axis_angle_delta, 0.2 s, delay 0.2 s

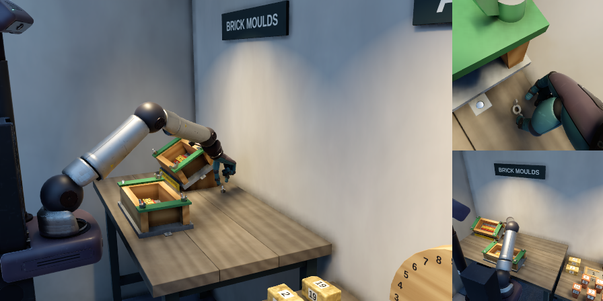R 724 302 51, 0 0 -100, 91 40 0, 22, tips 15 21 124, 15 72 125, 6 44 74, -10 40 66, -21 39 60. Base. Camera -68 -1269 575, 45 87 -22, 89 -46 -2

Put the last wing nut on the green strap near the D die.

position: 0.0 0.0 -0.9; rotation: -0.88 -0.10 0.46 0.3; gripper: 2.0; thumb: 0.1 0.2 0.0; index: 0.0 0.0 0.0; middle: 0.0 0.0 0.0; ring: 0.0 0.0 0.0; little: 0.0 0.0 0.0
base: 0.0 0.0 0.0
